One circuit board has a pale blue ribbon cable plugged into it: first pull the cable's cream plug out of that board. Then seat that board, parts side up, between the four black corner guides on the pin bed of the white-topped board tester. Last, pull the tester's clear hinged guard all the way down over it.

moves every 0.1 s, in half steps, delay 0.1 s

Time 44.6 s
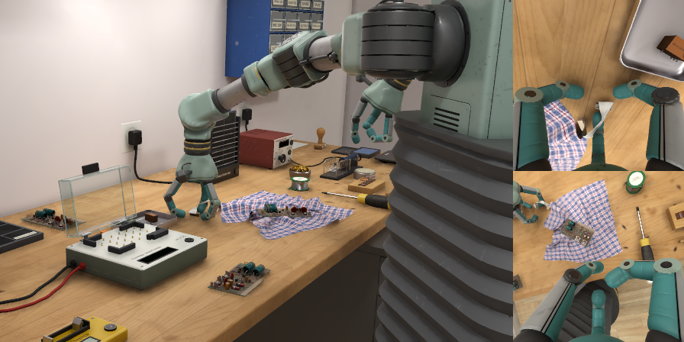C514 R563565615459588524591537521010t500500646i516509609m484510608e656530600 L470613602500600500403500475046t500531633i527484633m474484632e524519571

R551474500518512485500e519416512 L503496497
R532482499511508489500e507444506
Re505474502
hold
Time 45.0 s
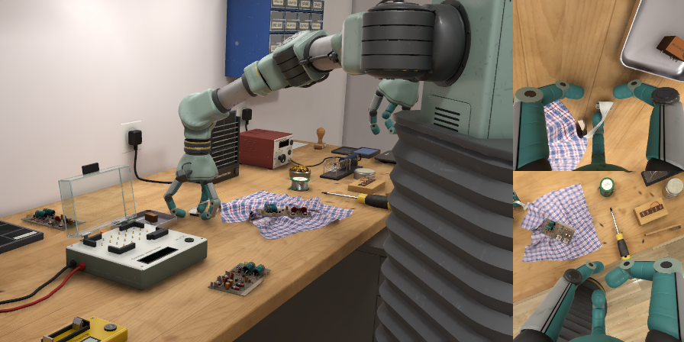C514 R574560615470587539595525517010t500500646i516509609m484510608e660513603 L470613602500600500403500475046t500531633i527484633m474484632e524519571

hold
hold
hold
L501496497
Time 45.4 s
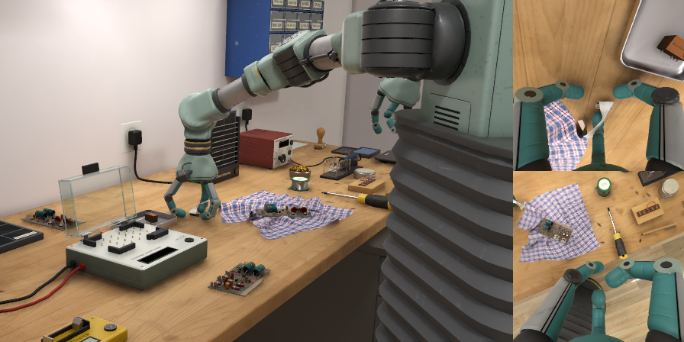C514 R574560615471588538596524517010t500500646i516509609m484510608e660513603 L470613602500600500403500475046t500531633i527484633m474484632e524519571

hold
R499498498
hold
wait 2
L500494511
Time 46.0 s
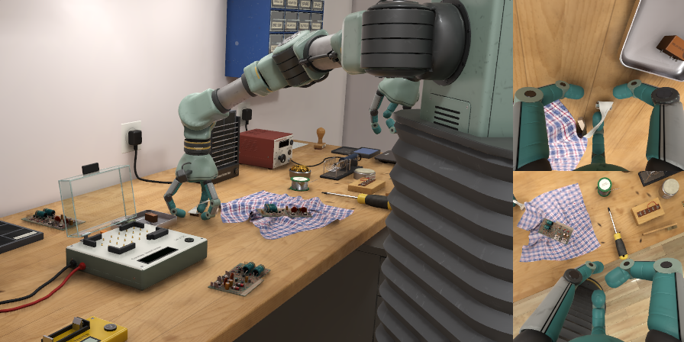C514 R573560615471588538596524517010t500500646i516509609m484510608e660513603 L470613602500600500403500475046t500531633i527484633m474484632e524519571

L499494526
L496492536
L497488537
L496472525
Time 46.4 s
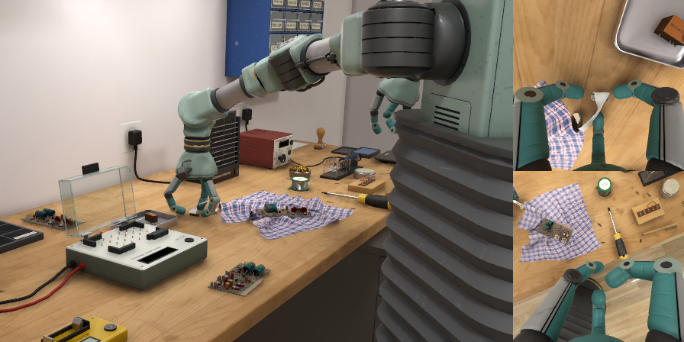C514 R573560615471588538596524517010t500500646i516509609m484510608e660513603 L469613607500600499403500475046t500531633i527484633m474484632e522521570

L499454515
L502442506
L503444501
L504462499
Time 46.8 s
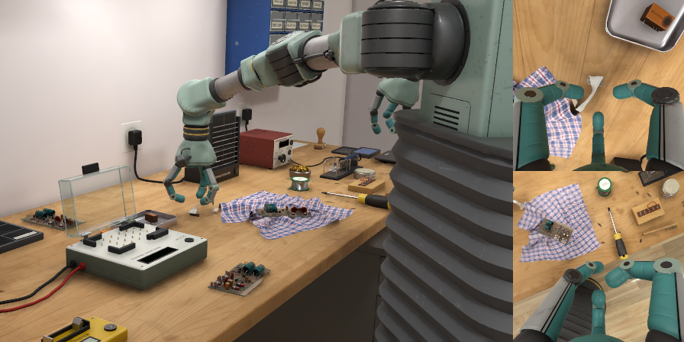C514 R573560615471588538596524517010t500500646i516509609m484510608e660513603 L469606610500600500403500475046t500531633i527484633m474484632e520519570

L501480497
hold
hold
hold
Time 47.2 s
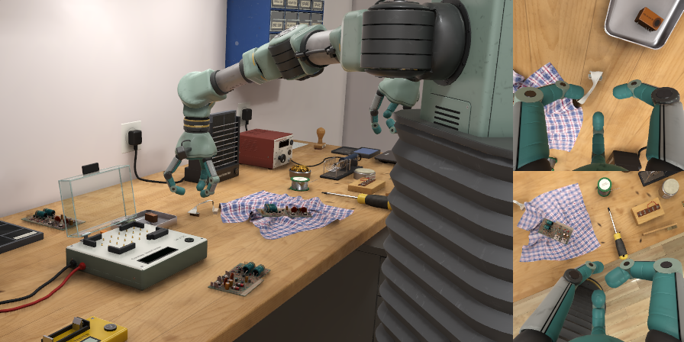C514 R573560615471588538596524517010t500500646i516509609m484510608e660513603 L468602610500600500403500475046t500531633i527484633m474484632e521516571

hold
hold
L505496496
L506494493
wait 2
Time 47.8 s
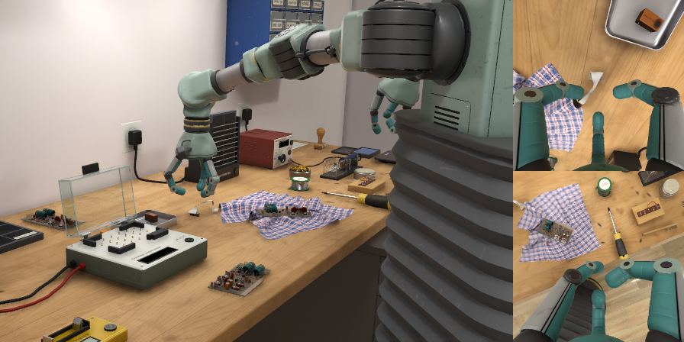C514 R573560615471588538596524517010t500500646i516509609m484510608e660513603 L469602610500600500403500475046t500531633i527484633m474484632e522516571

hold
L509494496502492499500
L516490498502484499500
L525484497504472500500
L530480500504464500500
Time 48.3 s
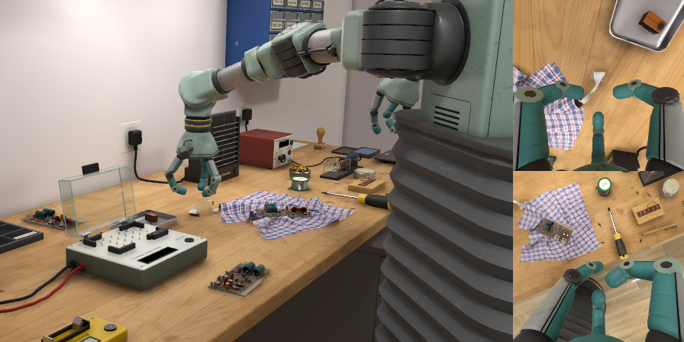C514 R573560615471588538596524517010t500500646i516509609m484510608e660513603 L470601610500600500405500469046t500531633i527484633m474484632e525514572

L533478498504460500500
L535480497504458500500
L535482497506458500500
L533482498506456500500
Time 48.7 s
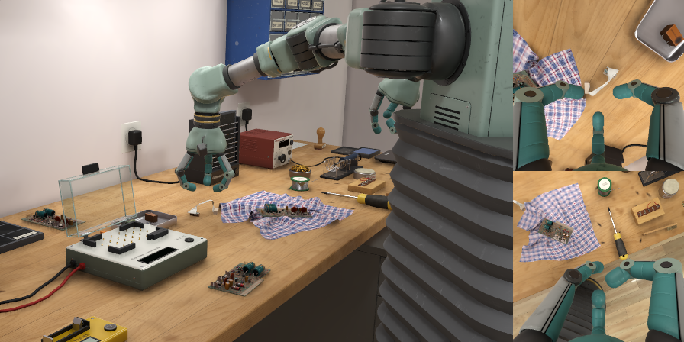C514 R573560615471588538596524517010t500500646i516509609m484510608e660513603 L476598610499600503415501447046t500531633i527484633m474484632e533510574

L534482500509458501500e541484508
L534484500509458501500
L536484499508458499500
L534484500508458499500
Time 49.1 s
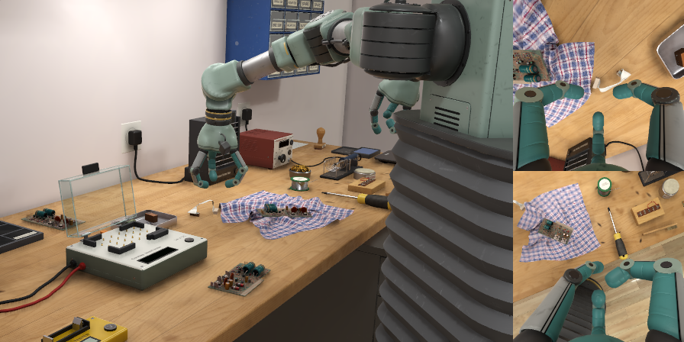C514 R573560615471588538596524517010t500500646i516509609m484510608e660513603 L482596610498600509432505427046t500531633i527484633m474484632e542507576

L536486499507458497500
R501498497 L536488499507458497500
L536490499507458495500
L536490499505458496500
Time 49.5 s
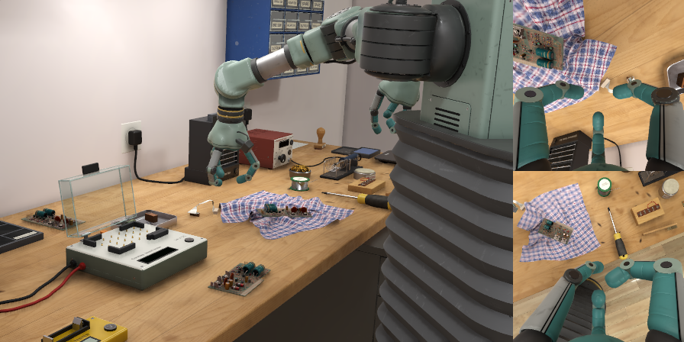C514 R573560615471588538596524517010t500500646i516509609m484510608e660513603 L488594611496599512454509412046t500531633i527484633m474484632e550506576

L535492502504458494500
L537494501502458493500
L535496502499458492500
L534498500496458491500e515506501
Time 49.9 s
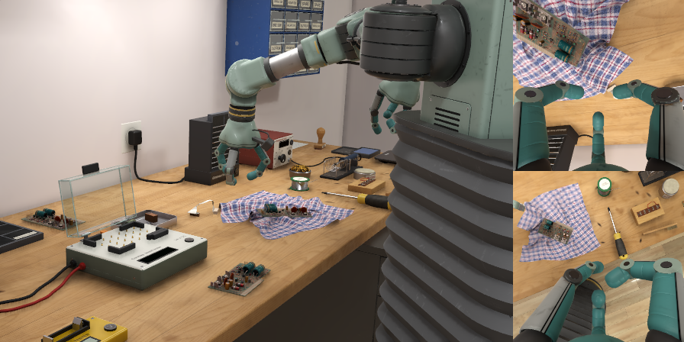C514 R574560615471588538596524517010t500500646i516509609m484510608e660513603 L493593611496599514476513404046t500531633i527484633m474484632e555506576

L534500500496458489500
L534502500496458489500
L532504501492460490500
L532506501490460491500
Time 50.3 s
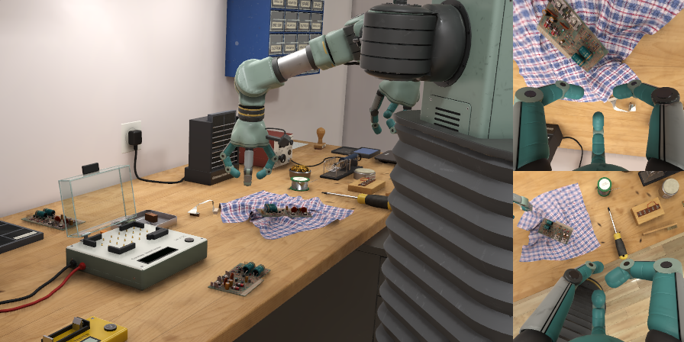C514 R574560615471588538596524517010t500500646i516509609m484510608e660513603 L500593612499599511503511401046t500531633i527484633m474484632e558507576

L531510503490460491500
L530512501490458491500
L528514500490458491500e492520501
L527516498490458491500e493514498
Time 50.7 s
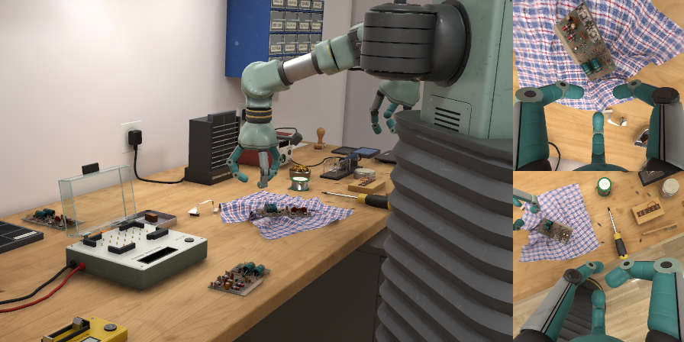C514 R574560615471588538596524517010t500500646i516509609m484510608e660513603 L506596612503600504531503405046t500531633i527484633m474484632e561511576

L524518502491460493500
L523520500491460493500
L522524500492460495500
L519522499492462496500
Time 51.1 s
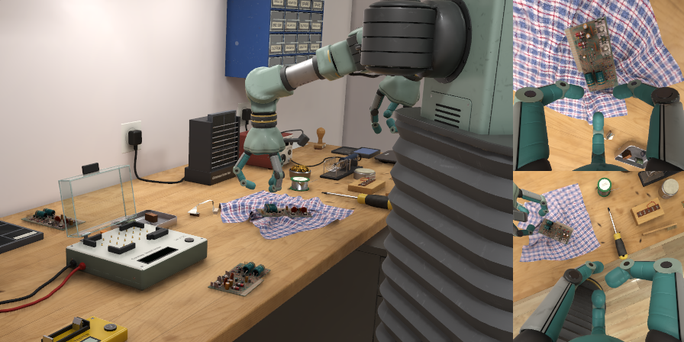C514 R574560615471588538596524517010t500500646i516509609m484510608e660513603 L511600613508600499554495416046t500531633i527484633m474484632e560514576

L517516500495470498500
L513510500497478497500
hold
hold
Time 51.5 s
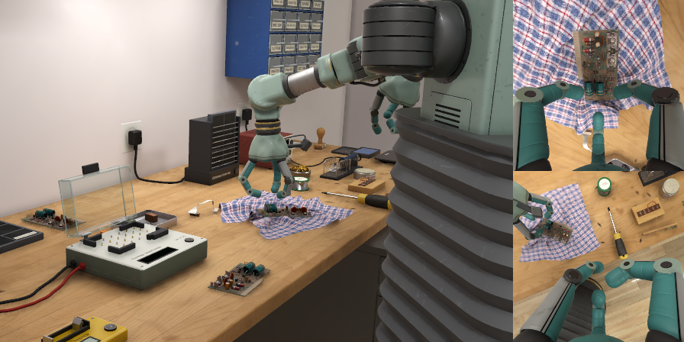C514 R574560615471588538596524517010t500500646i516509609m484510608e660513603 L513603613510599497568491428046t500531633i527484633m474484632e560517575

L499498498500500500500
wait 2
L501496497
hold
L501504497498500501500
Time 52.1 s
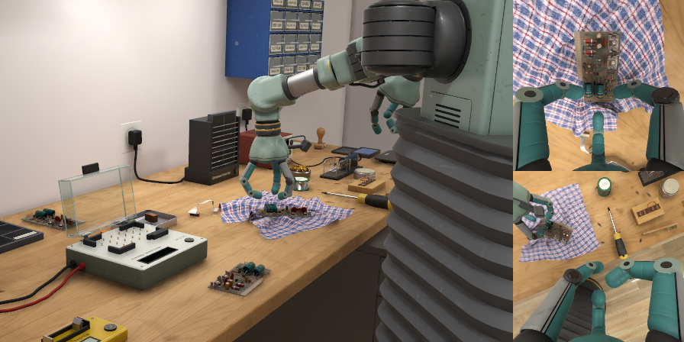C514 R574560615471588538596524517010t500500646i516509609m484510608e660513603 L513603613510599497569491428046t500531633i527484633m474484632e560517575

L500518500495502504500
L498528501
L498532501497502503500
L499524498
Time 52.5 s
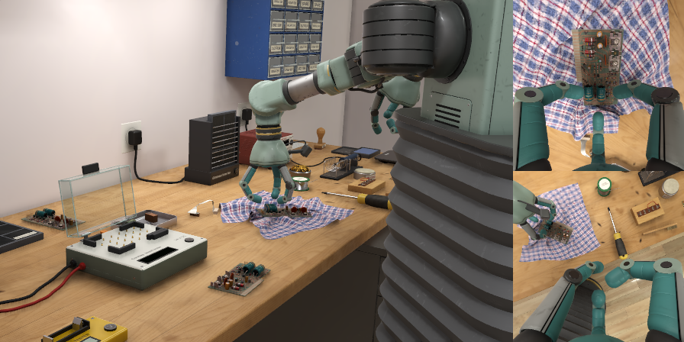C514 R574560615471588538596524517010t500500646i516509609m484510608e660513603 L513607613508600495568490428046t500531633i527484633m474484632e559520575

hold
hold
hold
hold
hold
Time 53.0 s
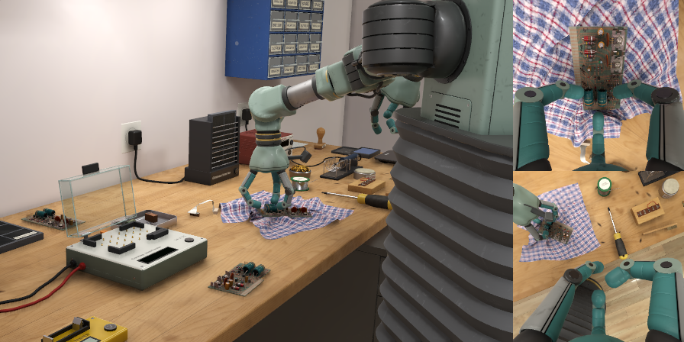C514 R574560615471588538596524517010t500500646i516509609m484510608e660513603 L513609613508600494568491428046t500531633i527484633m474484632e558522575

L499498498
L497498499
hold
L499496498
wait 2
L501498497
L499502498
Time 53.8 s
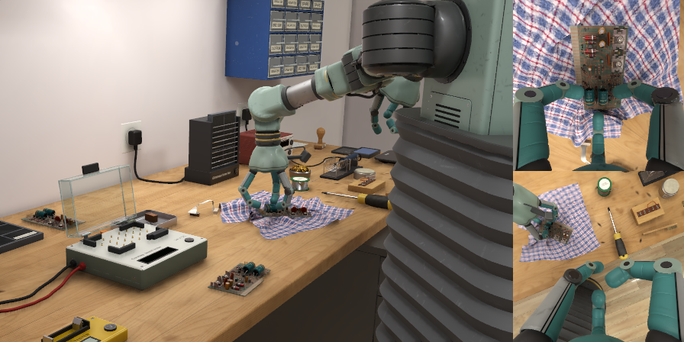C514 R574560615471588538596524517010t500500646i516509609m484510608e660513603 L513609614508600494568490428046t500531633i527484633m474484632e558522575

L499504498
L499504496
L500504496
L500506496
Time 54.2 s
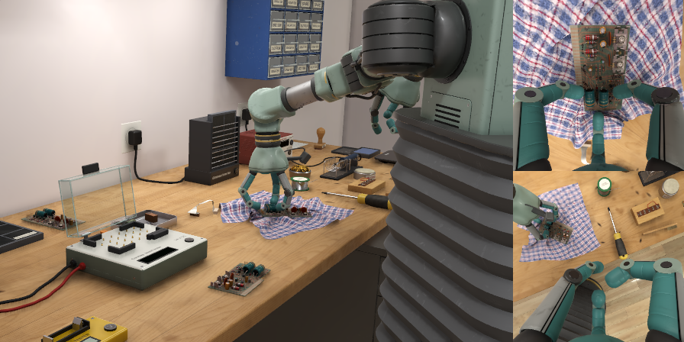C514 R574560615471588538596524517010t500500646i516509609m484510608e660513603 L513610614508600494568491428046t500531633i527484633m474484632e558523574

L501506497
L499506498
L499504496
L500504496
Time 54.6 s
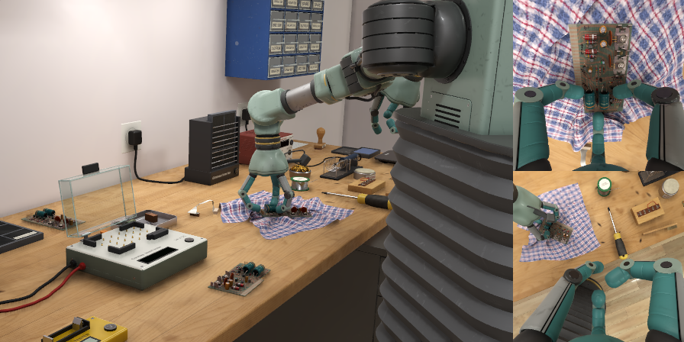C514 R574560615471588538596524517010t500500646i516509609m484510608e660513603 L513612614508600494568491428046t500531633i527484633m474484632e557524574

L501504497
Lm499500501
L501496497
hold
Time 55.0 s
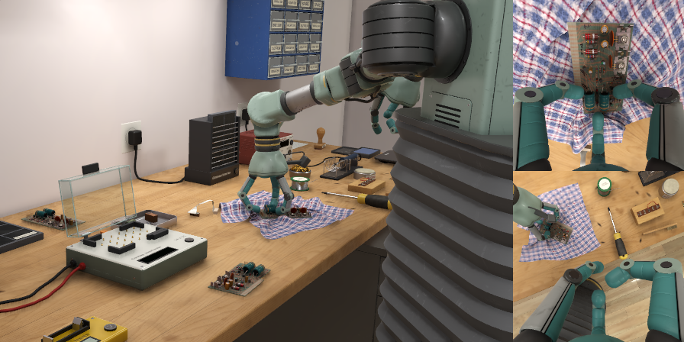C514 R574560615471588538595524517010t500500646i516509609m484510608e660513603 L513613614508600494568491428045t500531633i527484633m474484632e557525574

Lt500500499
L501498497m499500501
Lt500500499m498500501
Lt500500501i501501500
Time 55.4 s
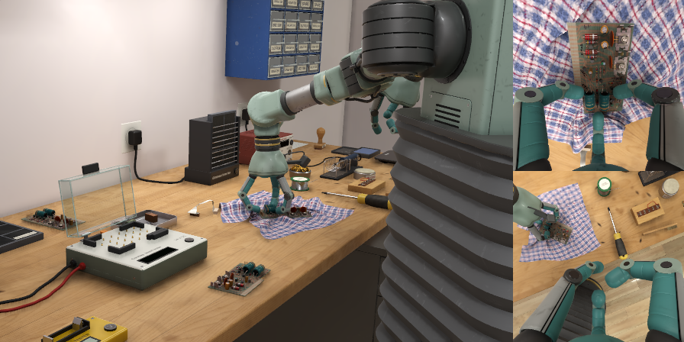C514 R574560615471588538596524517010t500500646i516509609m484510608e660513603 L513612614508600494568491428046t500531632i527484633m474484632e557524574

Li499501500m500501501
Lt500496500i496503500m504502500
hold
Lt500501500i500500499m505502500
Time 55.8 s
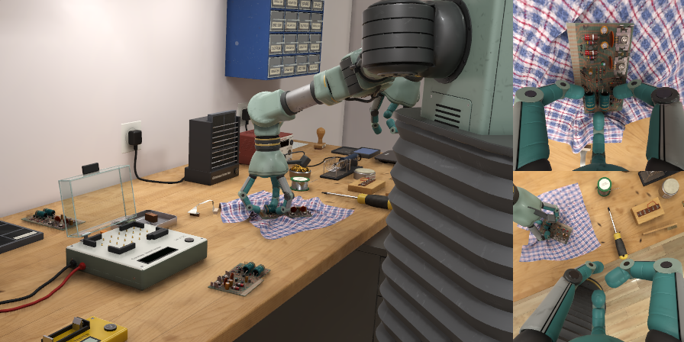C514 R574560615471588538596524517010t500500646i516509609m484510608e660513603 L513612614508600494568491428045t500531633i526485633m474485633e557524574

Lt500502500i501500499m505502500
Lm504502500
Lm504503500
Lm504503500
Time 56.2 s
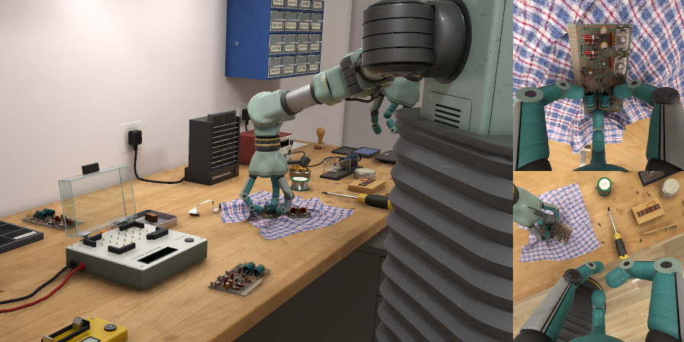C514 R574560615471588538596524517010t500500646i516509609m484510608e660513603 L513612614508600494568491428041t500532633i527484633m480488632e557524574

Lm504503500
Lm504502500
Lm504502500
Lt500497499i496503499m504502498
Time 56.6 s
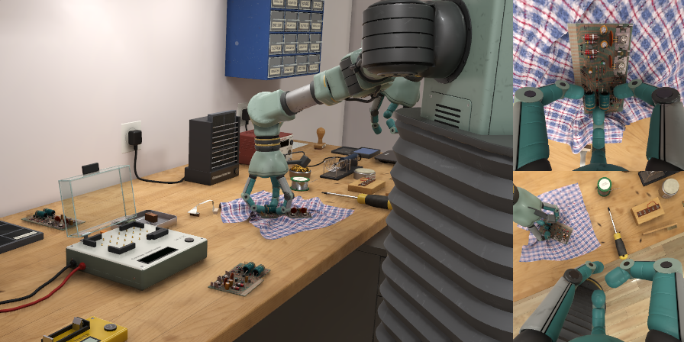C514 R574560615471588538596524517010t500500646i516509609m484510608e660513603 L513612614508600494568491428038t500532633i527484633m484491633e557524574

Lt500492496i490506495m508505494
Lt500489494i485508492m512507490
Lt500491496i488507494m510506492
Lt500490496i488507494m511507492
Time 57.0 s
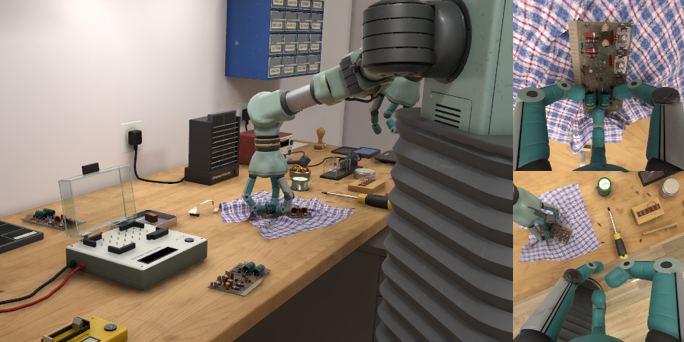C514 R574560615471588538596524517010t500500646i516509609m484510608e660513603 L513612614508600494568490428034t500531632i524486631m486492632e557524574

Li488508494m512507491
Lt500490495
hold
Lt500492496i490506495m509506493
hold
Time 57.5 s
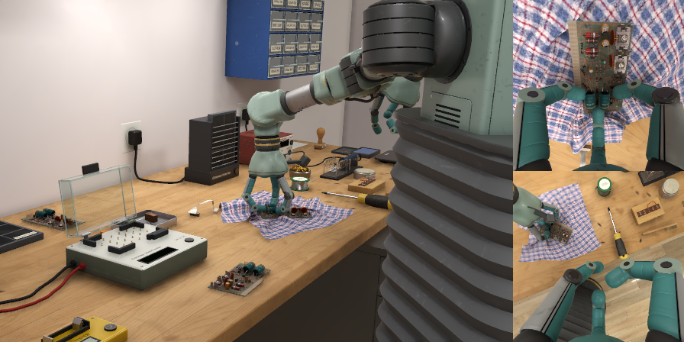C514 R574560615471588538596524517010t500500646i516509609m484510608e660513603 L513612614508600494568490428034t500531633i524486631m486492632e557524574

L501488497t500490495i489507494m511506492
L501472497i488508494m512507491
L499460498
L499456498
L499464498i488507494
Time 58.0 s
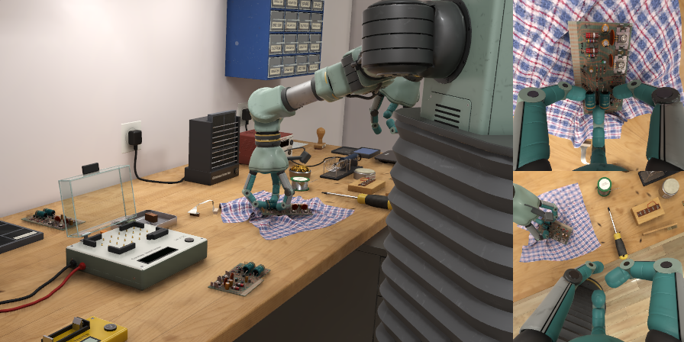C514 R574560615471588538596524517010t500500646i516509609m484510608e660513603 L513608614508600494568491428034t500531633i524486631m486492632e559521575

L501478497
hold
hold
L501476497
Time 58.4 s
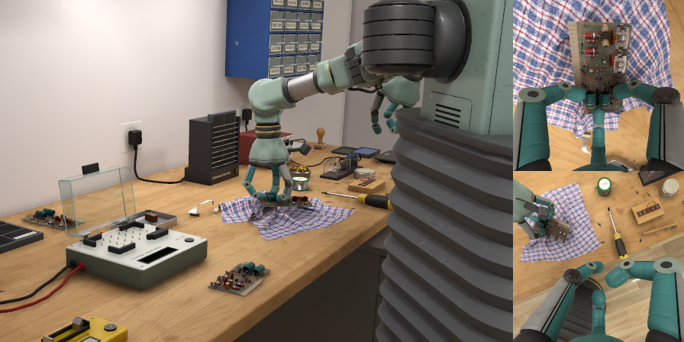C514 R574560615471588538596524517010t500500646i516509609m484510608e660513603 L513605614508600494568491428034t500531633i524486631m486492632e559520575

L501456497
L501438497e498458507
L500442496e492450507
L499458498e491458504
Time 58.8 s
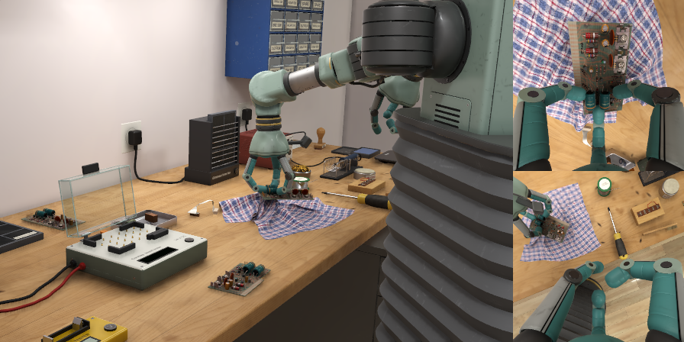C514 R574560615471588538596524517010t500500646i516509609m484510608e660513603 L513599614508600495568491428034t500531633i524486631m486492632e561516575

hold
hold
hold
hold
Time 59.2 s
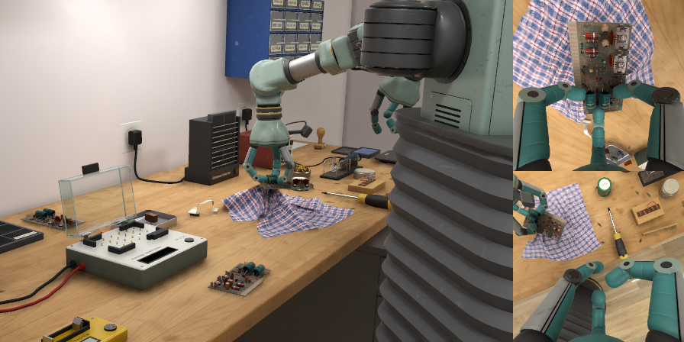C514 R574560615471588538596524517010t500500646i516509609m484510608e660513603 L513594614508600495568491428034t500531633i524486631m486492632e560510576

hold
L495494487499508498500
L489492476499516498500
L482488464500526500500
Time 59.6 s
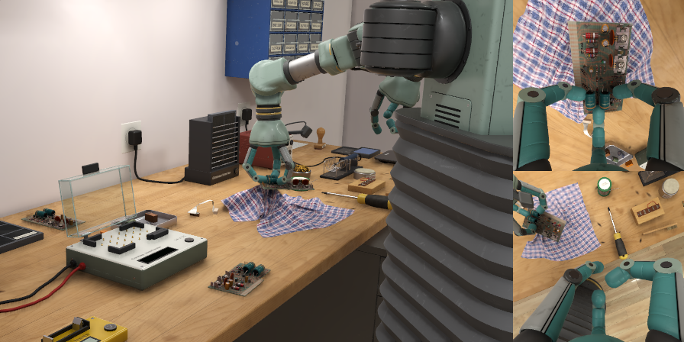C514 R574560615471588538596524517010t500500646i516509609m484510608e660513603 L512594612508599494565490425034t500531633i524486631m486492632e560509576

L479486456500534500500
L477486451500538500500
Re500502500 L477486449500538500500e490478502
L478488457500534500500e485476501
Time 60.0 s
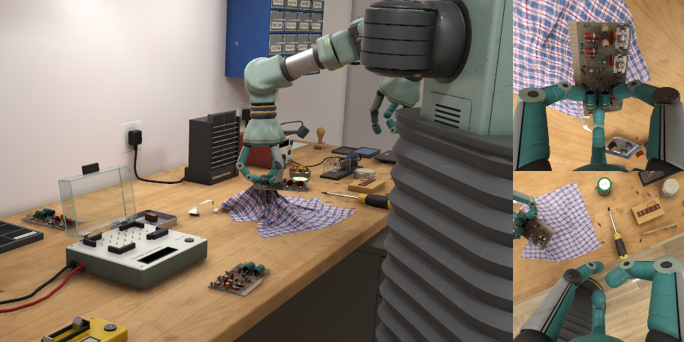C514 R574560615471588538596524517010t500500646i516509609m484510608e660513603 L508593605507599492550490414034t500531633i524486631m486492632e561507576

L483490466500526500500e485482501
L490492478500516500500e490496502
hold
hold
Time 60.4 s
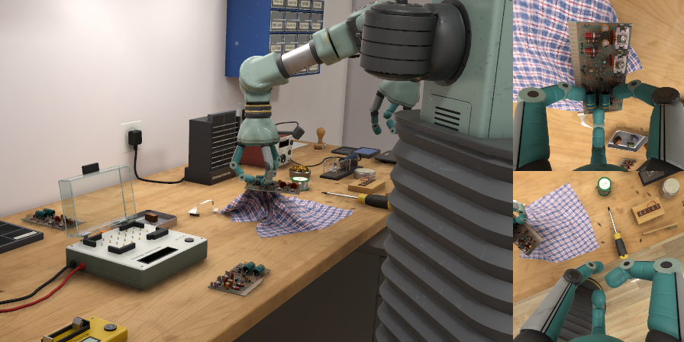C514 R573560615471588538596524517010t500500646i516509609m484510608e660513603 L505591600506600492536490407034t500531633i524486631m486492632e560502576

hold
hold
hold
R482512498496504508500
R461530498494508513500e480536497
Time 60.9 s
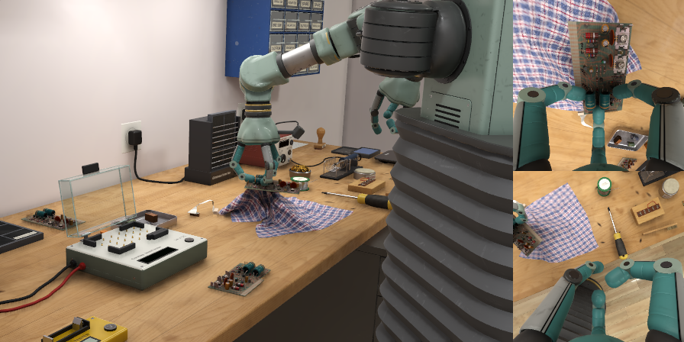C514 R574560615471588538595524517010t500500646i516509609m484510608e659513603 L505591600505600492536490407034t500531633i524486631m486492632e560503576

R435552497489514521500e466556494
R420564498487516528500e459574488
R412576499482518532500
R412582499480518533500
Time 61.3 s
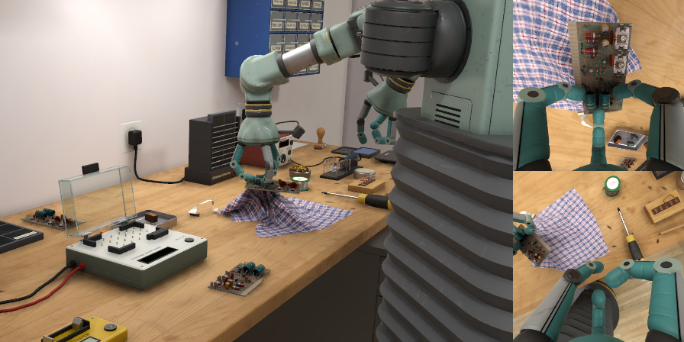C514 R562570615462586535592538507010t500500646i516509609m484510608e653525601 L505591600505600492536490407034t500531633i524486631m486492632e560503576

R415586502480518533500
R420590502478518534500
R427592504478518534500
R436592505480516531500
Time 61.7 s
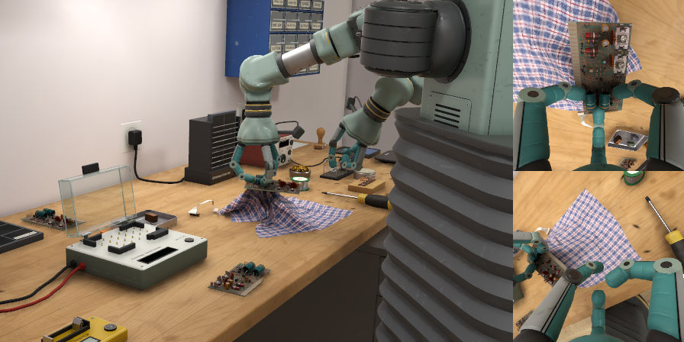C514 R546586616449581529583555491010t500500646i516509609m484510608e645545594 L505591600505600492536490407034t500531633i524486631m486492632e560503576

R451586506482514526500
R463576505484512521500
R478560504489508515500
R487548500493506509500
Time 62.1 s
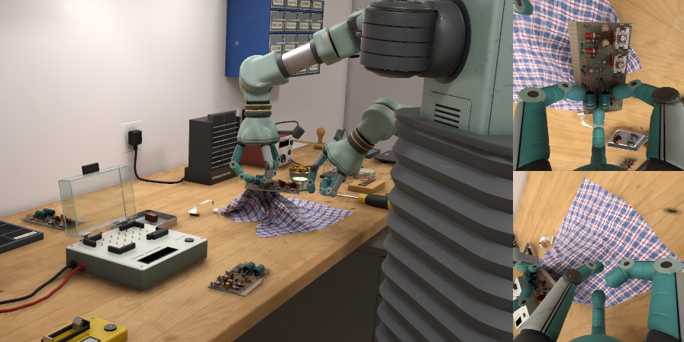C514 R537601617439576524572565477010t500500646i516509609m484510608e641558585 L505591600505600492536490407034t500531633i524486631m486492632e560503576

R496538501
R499534498499502503500
R501522497
hold
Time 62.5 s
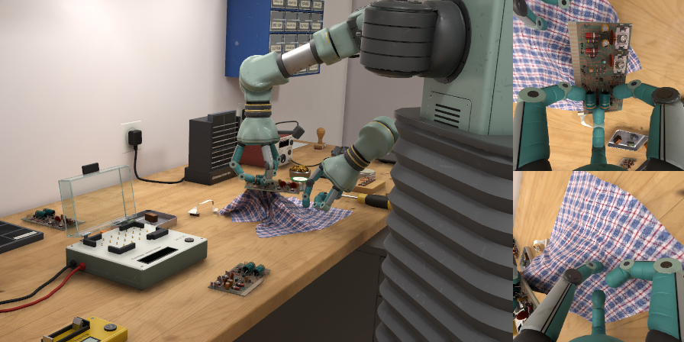C514 R535608617438575524570567474010t500500646i516509609m484510608e640561583 L505591600505600492536490407034t500531633i524486631m486492632e560503576

hold
hold
R501500497
R501504497
R501510497
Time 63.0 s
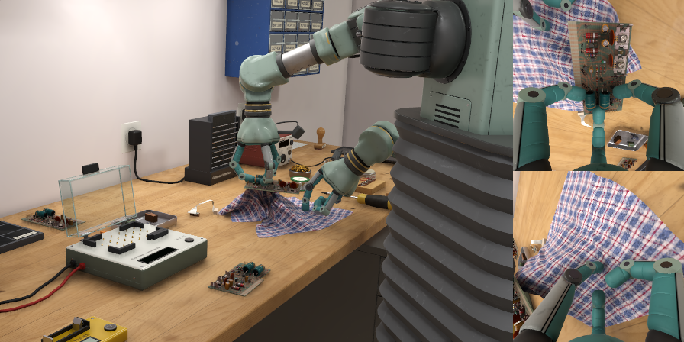C514 R535610617438574524570567474010t500500646i516509609m484510608e639562582 L505591600505600492536490407034t500531633i524486631m486492632e560503576

R501512497
R502512499
R502512499
R504514499
